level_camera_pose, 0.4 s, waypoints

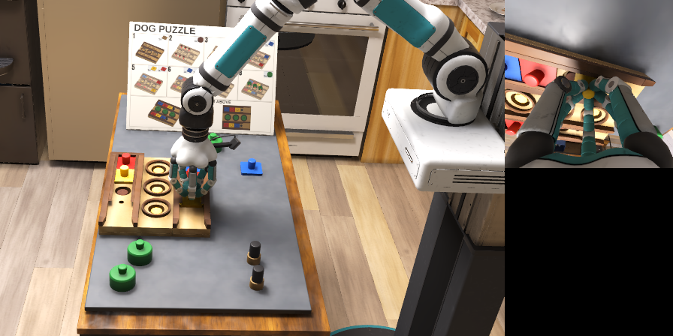R -55 958 1369, 0 100 0, -55 0 -83, 15, tips 0 -15 146, 14 -5 146, 9 12 147, -9 13 146, -15 -5 146. Base. Camera 1033, 5 54 84, 100 -9 0
R486739592500600500445500417015t500500500i500500500m500500500r500500500l500500500 B500500500

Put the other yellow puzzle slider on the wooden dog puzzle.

R486739600500600500445500417000t500516491i480507487m484482485r513480485l522508486
